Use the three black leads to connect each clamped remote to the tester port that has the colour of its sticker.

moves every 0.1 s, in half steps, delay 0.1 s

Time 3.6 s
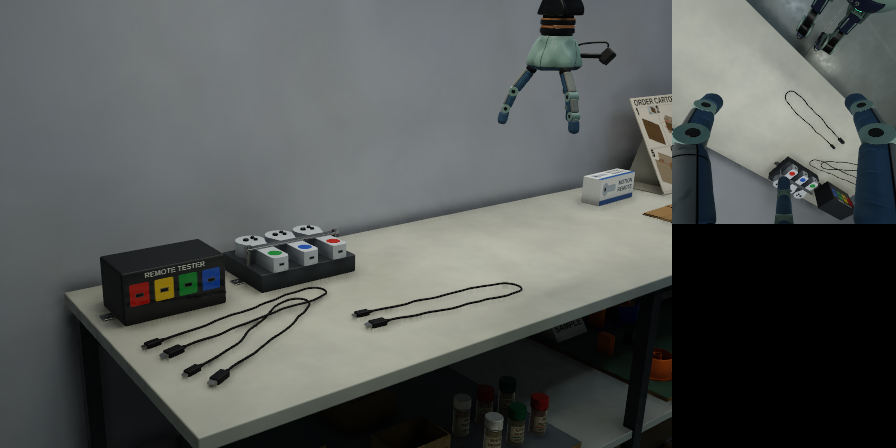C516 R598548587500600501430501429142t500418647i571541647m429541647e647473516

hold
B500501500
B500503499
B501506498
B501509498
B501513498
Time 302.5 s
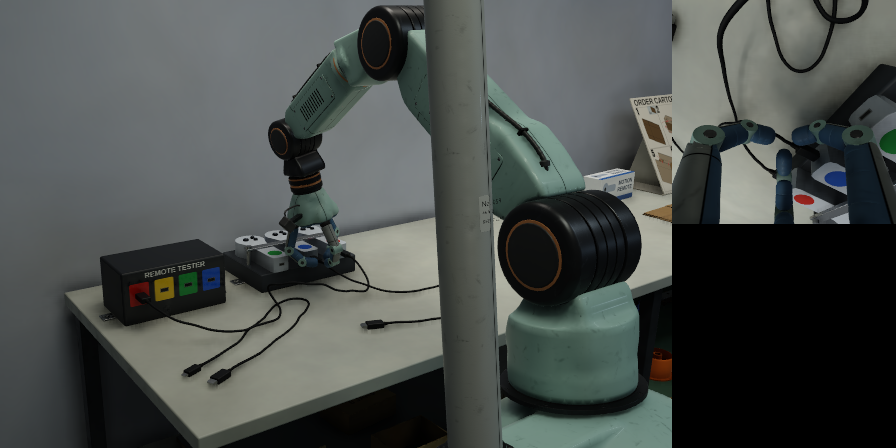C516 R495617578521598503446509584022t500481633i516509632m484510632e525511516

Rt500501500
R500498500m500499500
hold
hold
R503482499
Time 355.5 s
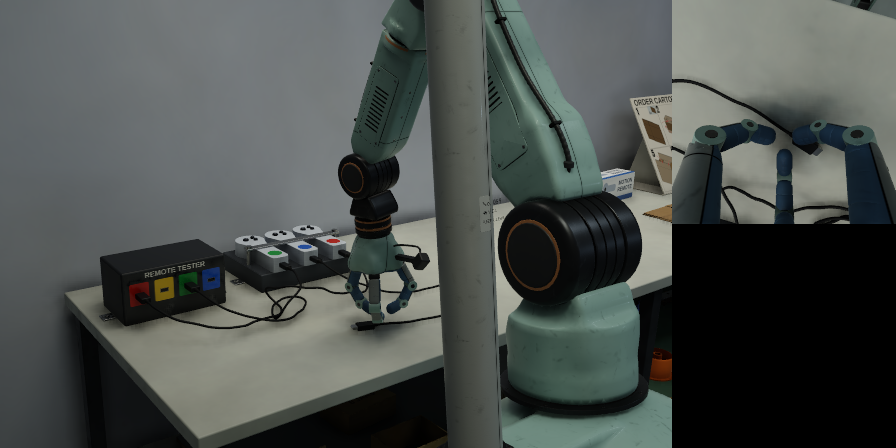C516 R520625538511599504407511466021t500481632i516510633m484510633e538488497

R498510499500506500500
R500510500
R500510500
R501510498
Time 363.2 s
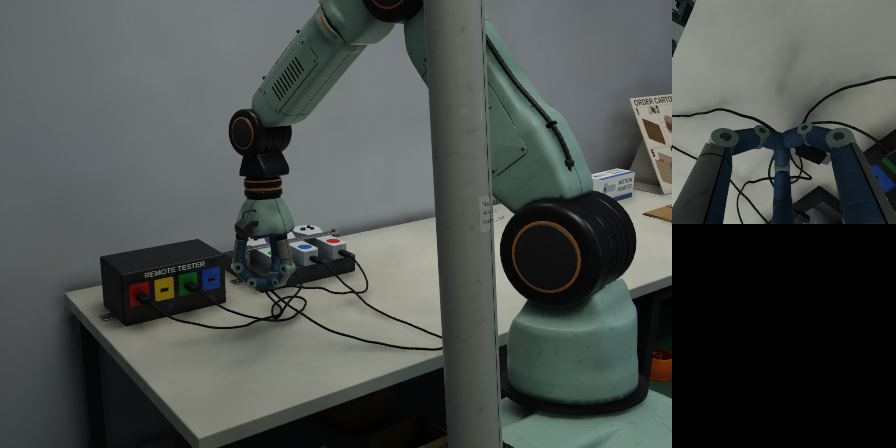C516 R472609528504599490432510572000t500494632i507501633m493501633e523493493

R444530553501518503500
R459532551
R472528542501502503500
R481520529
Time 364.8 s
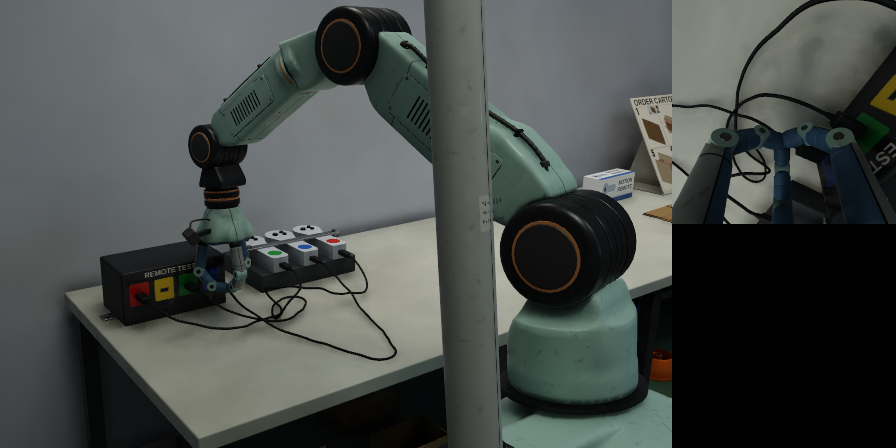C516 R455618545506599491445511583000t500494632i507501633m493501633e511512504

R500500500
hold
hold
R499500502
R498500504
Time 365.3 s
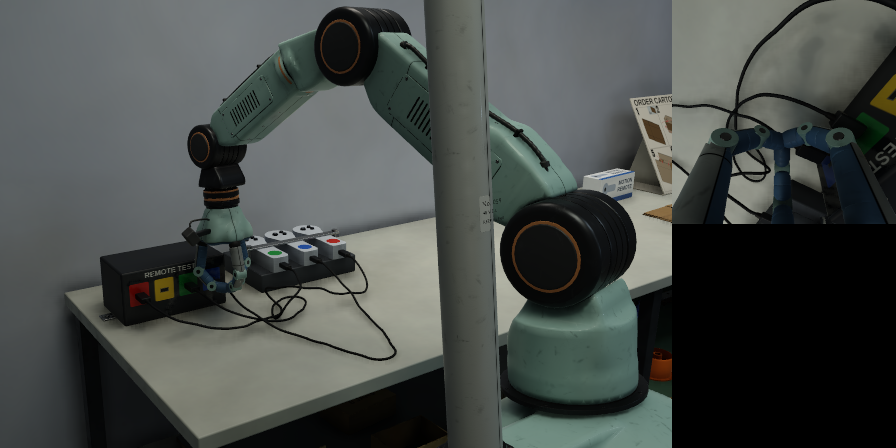C516 R455618545506599491446511583000t500494632i507501633m493501633e510512504

R496500503
R496500503
R498500504
R498498504
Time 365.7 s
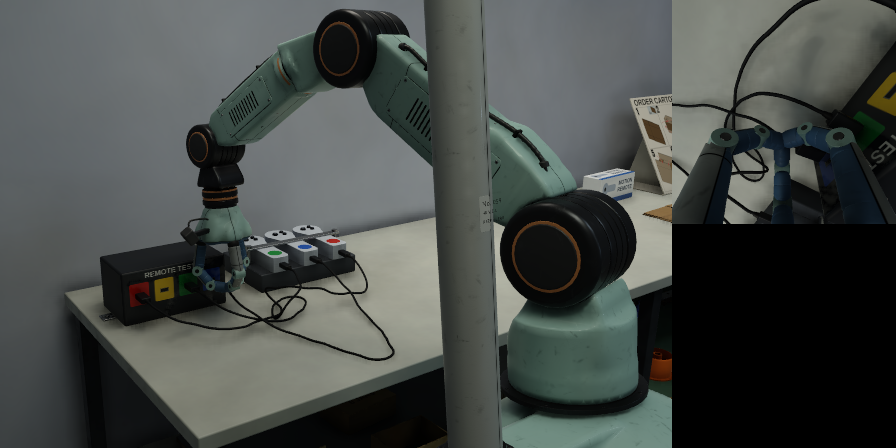C516 R455618545507599491446512583000t500494632i507501633m493501633e510513504

R498498504
hold
hold
hold
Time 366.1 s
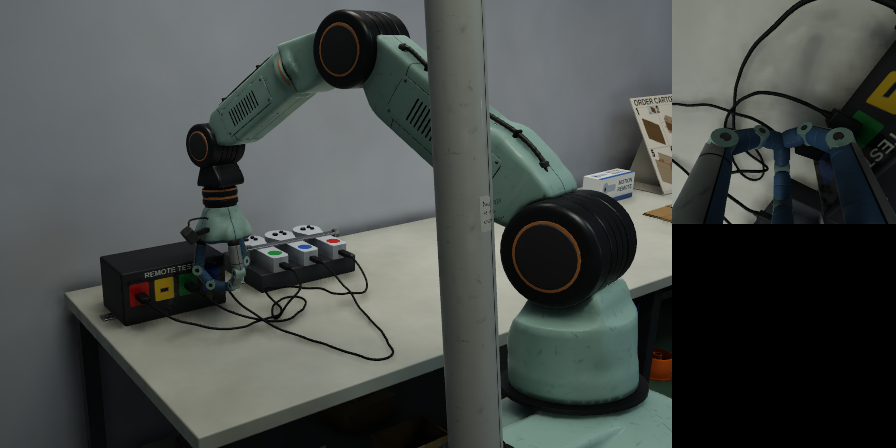C516 R455618546507599490446512583000t500493632i507501633m493501633e510513504

R500500500
R502500496
hold
R501498498
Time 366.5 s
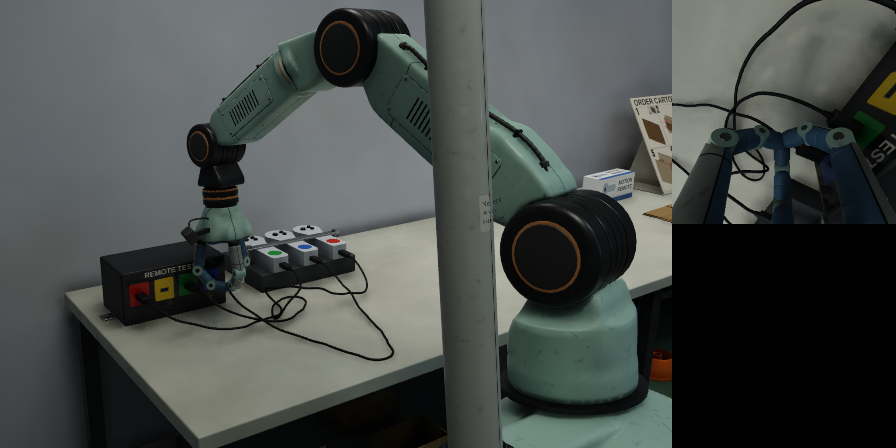C516 R455618545506599491446511583000t500494632i507501633m494501633e510513504

R501498498
hold
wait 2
R499500502
R498500504
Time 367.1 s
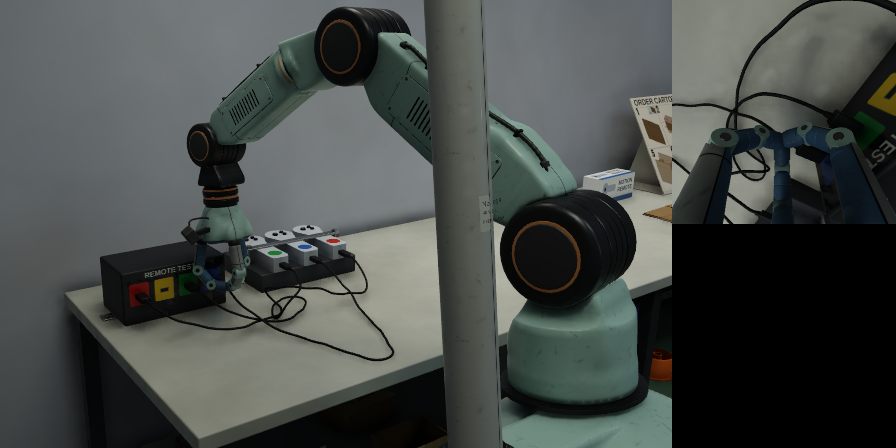C516 R455618545506599491446511583000t500494632i507501633m494501633e510512504

R498500504
R496500503
hold
hold
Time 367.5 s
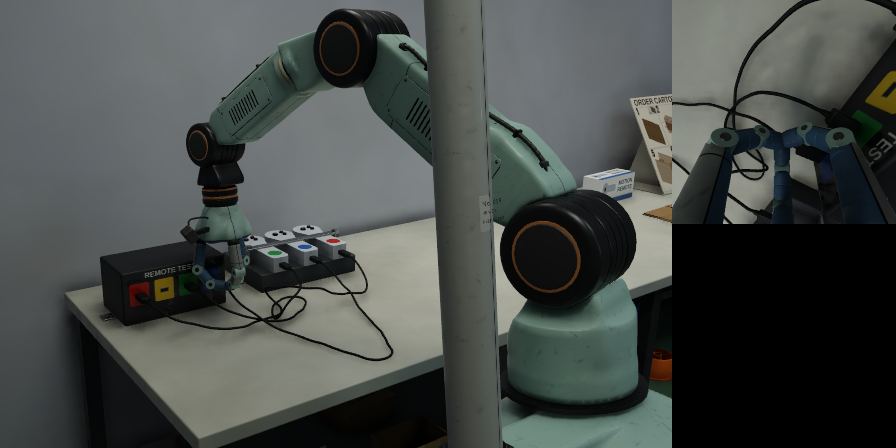C516 R455618546507599491446512583000t500494632i507501633m494501633e510513504

R499500502
hold
hold
R497500501503500499500
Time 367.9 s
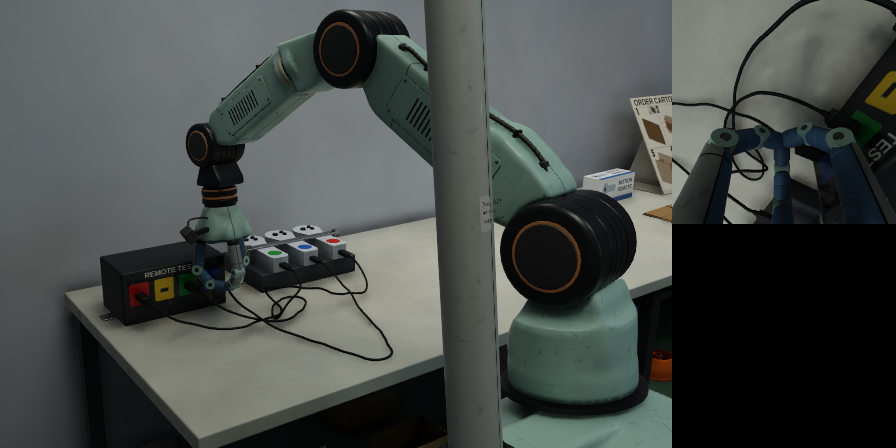C516 R455618546507599491446511583000t500494632i507501633m494501633e510513504

R496500503504500497500
R495498502505500498500
R495498502505500498500
R495500502505500498500
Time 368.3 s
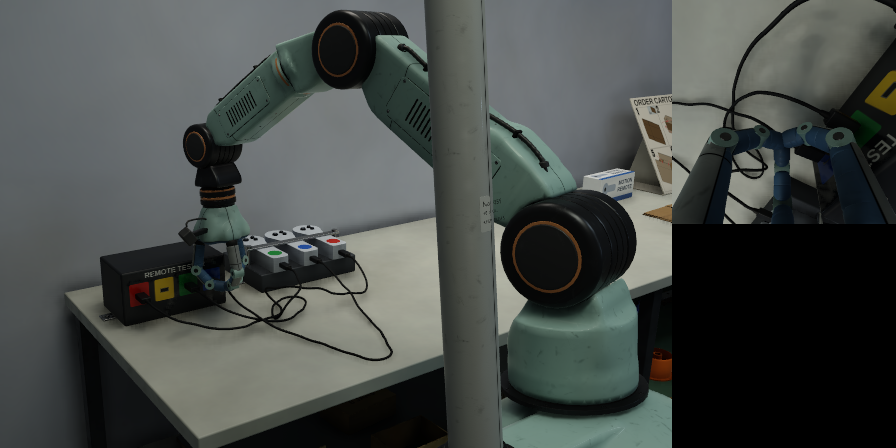C516 R454618546508599493446510583000t500493632i507501633m494501633e510513504

R494502504505498498500
R493500505
hold
R495500506502498501500t500523478
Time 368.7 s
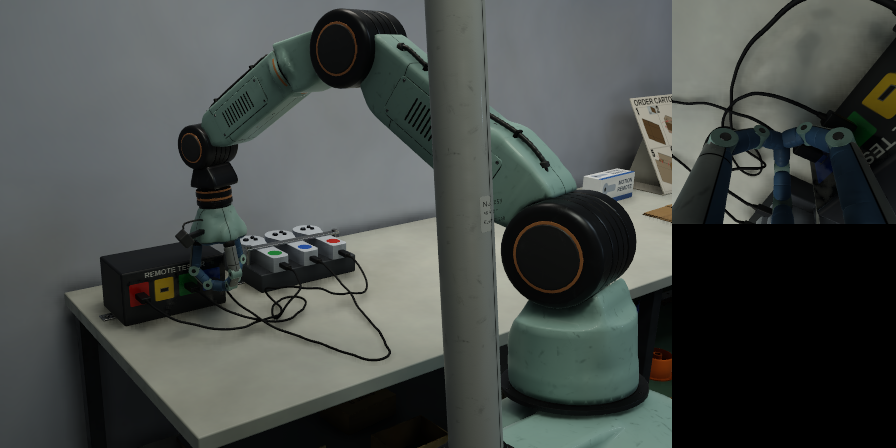C516 R453617546509600496445508583000t500493632i507501633m494501633e509513503

R494500508504498502500
hold
hold
hold
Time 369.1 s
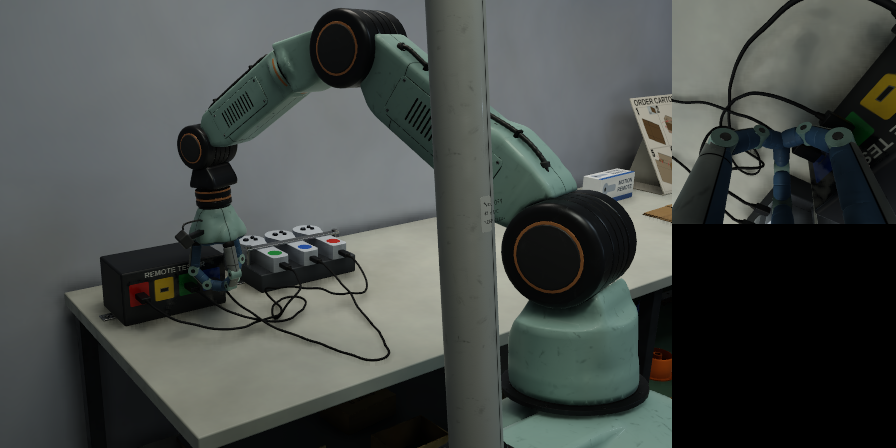C516 R453617546508600497444507583000t500493632i507500633m494500633e509513502

R494500508
R493500510502500501500
R493500510504500502500
R493498510
R493498510503498504500
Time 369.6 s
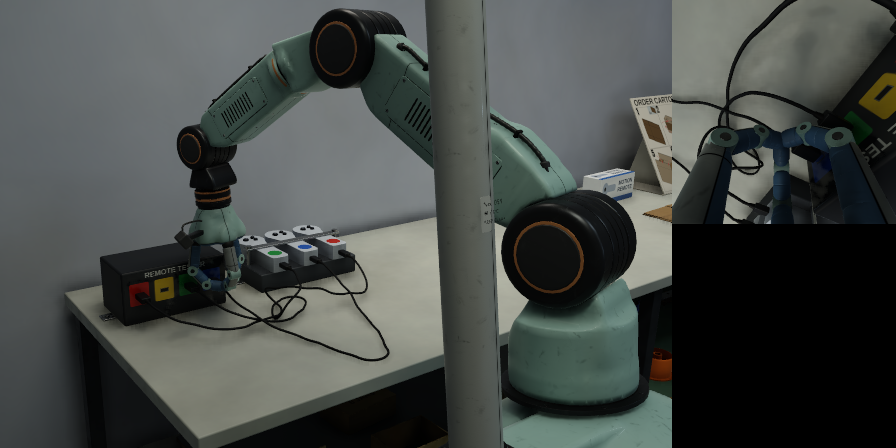C516 R453618546508600498444506583000t500493632i507500633m494500633e509513502

R492500512
R493500510502500501500m531486461
hold
hold
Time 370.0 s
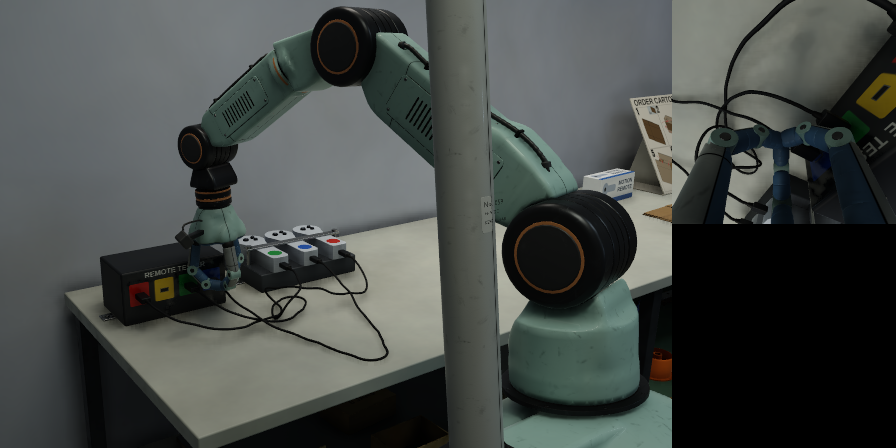C516 R452617547507600499444504583000t500493633i507500633m494500633e509512502

Rt500524477
hold
R492500512
R491500513502500501500
R491498513503498504500
R490498515504498504500
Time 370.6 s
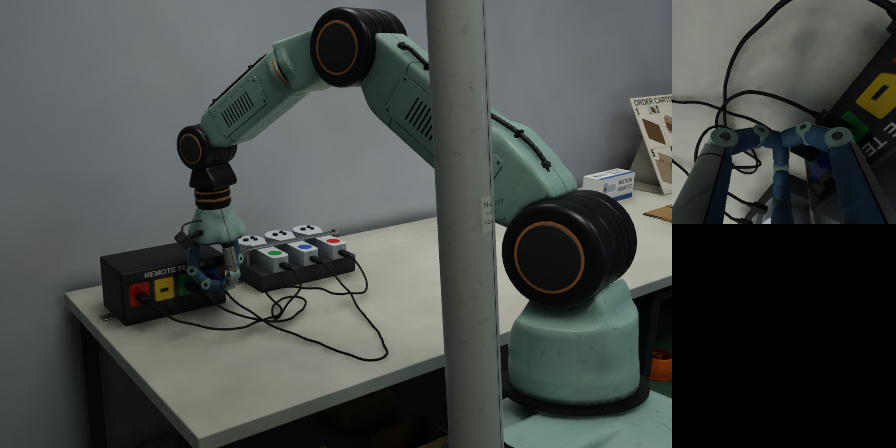C516 R452618547507600500444504583000t500493633i507500633m494500633e509513502

hold
R491500513504500502500
hold
hold
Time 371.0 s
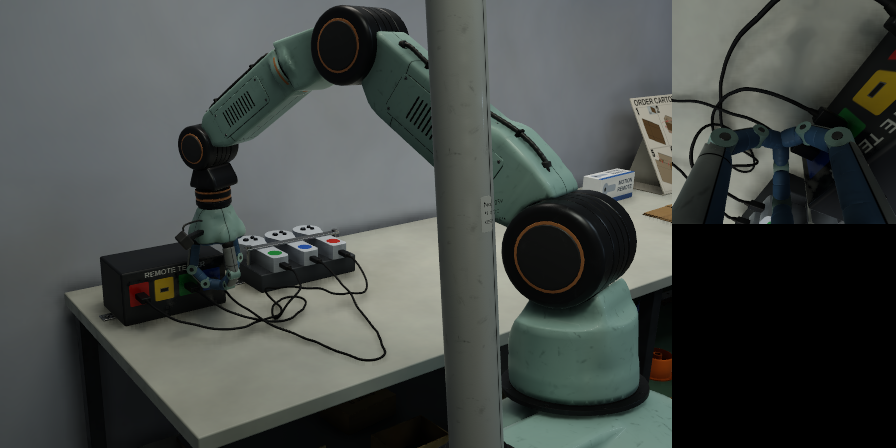C516 R452617548505600502443501582000t500492633i507499633m494500633e509512502

R497500505499498506500t500524477m530486462
R504498497495498511500t500517484i476490474m523490473
R505498494492500512500t500502495i494500492m506500491
R506500492491500513500t500490500i508508499m492508499
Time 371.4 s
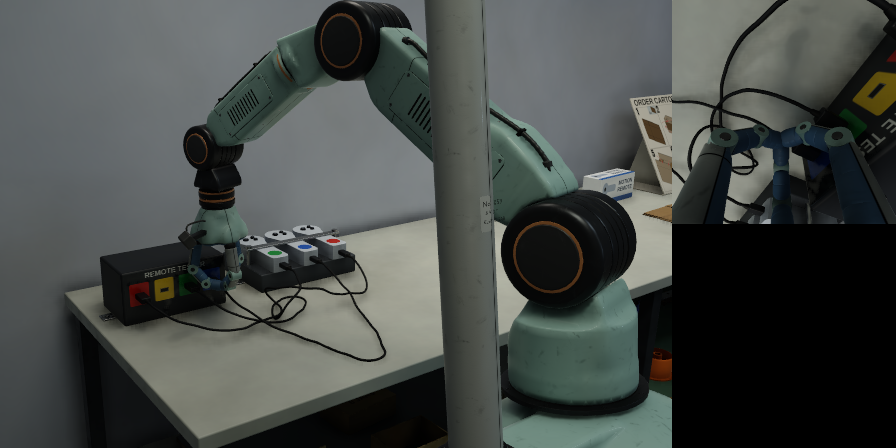C516 R452617547501600501442500582000t500493633i507500633m494500633e511510502

R506498492492500512500t500488501i510509500m490509500
R504496496494500508500t500489502i510509501m489509501
R503498499496500504500t500496501i505504501m495504501
R500496500496500503500
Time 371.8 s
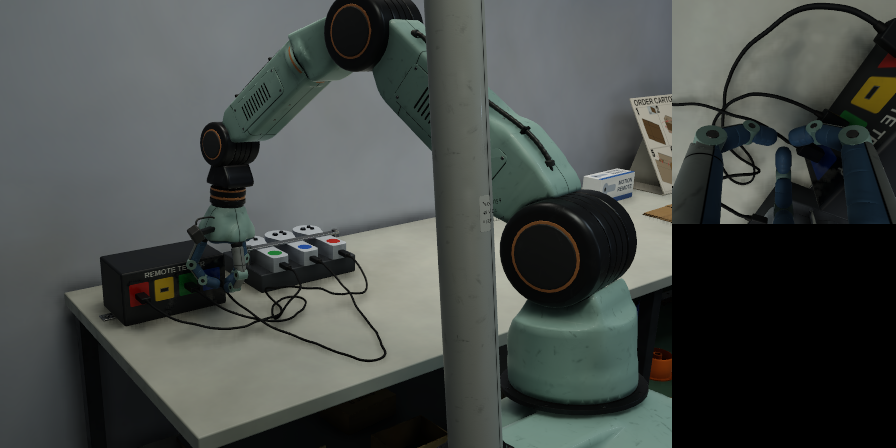C516 R453617546493600495442500582019t500482633i515508632m485508632e514507502

R502482496t500501500
R505464494
R509444487501500498500
R514430476503500495500
